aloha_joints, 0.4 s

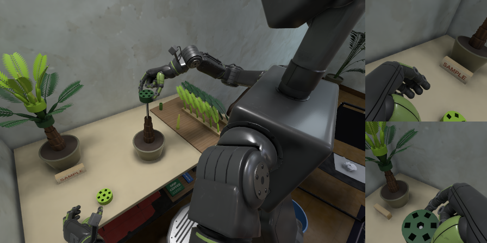R joints 60 34 -52 120 52 -72 82, 471 2 355, -3 64 -77, 100 5 0, 36, tips 16 12 124, 15 80 125, 7 45 62, -11 43 56, -22 42 51. L joints -35 53 2 105 -5 -4 120, 393 374 87, 53 -63 -57, -77 -64 -1, 58, tips 15 -11 124, 21 -83 126, 4 -83 125, -13 -84 122, -28 -85 109. Torso joints 449. Base. Camera 28 416 745, 40 -64 -66, -80 -60 9
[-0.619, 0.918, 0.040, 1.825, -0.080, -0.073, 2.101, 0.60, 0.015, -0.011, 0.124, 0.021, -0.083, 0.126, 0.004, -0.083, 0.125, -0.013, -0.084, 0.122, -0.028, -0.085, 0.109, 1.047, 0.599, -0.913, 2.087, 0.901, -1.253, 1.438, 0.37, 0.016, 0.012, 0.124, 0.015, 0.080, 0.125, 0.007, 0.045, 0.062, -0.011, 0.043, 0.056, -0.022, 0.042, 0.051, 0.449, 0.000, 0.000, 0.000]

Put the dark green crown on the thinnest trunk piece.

[-0.619, 0.918, 0.040, 1.825, -0.079, -0.073, 2.101, 0.60, 0.015, -0.010, 0.124, 0.022, -0.083, 0.125, 0.004, -0.083, 0.125, -0.012, -0.084, 0.121, -0.028, -0.085, 0.109, 1.021, 0.604, -0.921, 2.091, 0.877, -1.235, 1.437, 0.22, 0.017, 0.027, 0.122, 0.016, 0.065, 0.123, 0.007, 0.044, 0.063, -0.011, 0.044, 0.055, -0.022, 0.042, 0.051, 0.449, 0.000, 0.000, 0.000]
